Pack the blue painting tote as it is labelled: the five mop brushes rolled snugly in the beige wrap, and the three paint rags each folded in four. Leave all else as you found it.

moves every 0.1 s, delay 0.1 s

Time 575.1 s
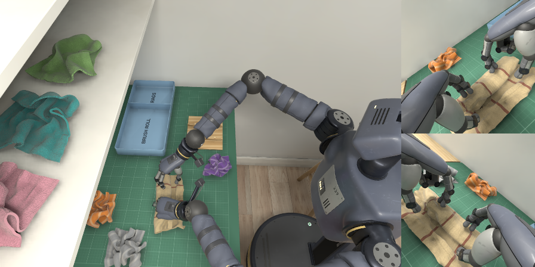C552 R466753391495597478406487467040t515519624i524574625m506575625r490541566l479540560e547678458 L466753364494597524595512472040t515481624i524426625m506425625r490460566l478461560e530695276

R495497499 L496497500
R493500500 L493499498
R492501500 L492501497
R492500500 L492501498
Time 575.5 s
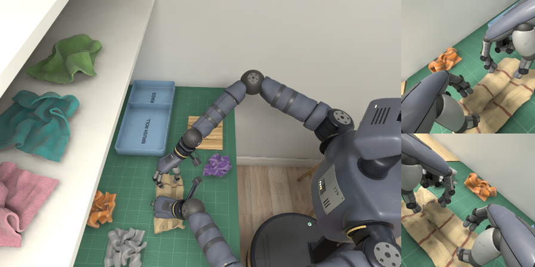C552 R464751391496598479406490467040t515519624i524574625m506575625r490541566l479540560e546678457 L465752364496597523595510472040t515481624i524426625m506425625r490460566l478461560e530694277

R491500500 L492500498
R492501500 L492500498
R492501499 L493500498
R491500499 L492500497
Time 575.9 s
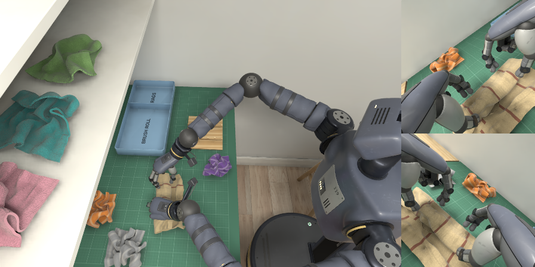C552 R460752391497598479406490467040t515519624i524574625m506575625r490541566l479540560e544680455 L461752363496597523595510472040t515481624i524426625m506425625r490460566l478461560e529694278

R491500500 L492500497
R492500500 L493501498
R495502500 L496503499
R499505500 L498504499
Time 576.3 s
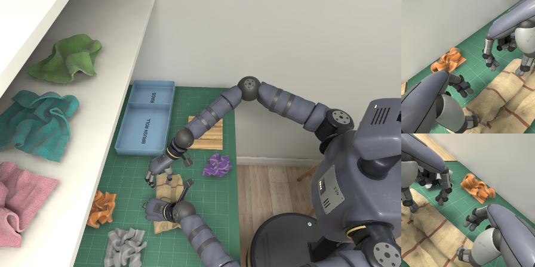C552 R456752391496598479406490467040t515519624i524574625m506575625r490541566l479540560e543683453 L458752362496597523595510472040t515481624i524426625m506425625r490460566l478461560e529695279

R500506500 L500505500
R500505500 L501505500
R500505500 L501506500
R500505500 L500506500
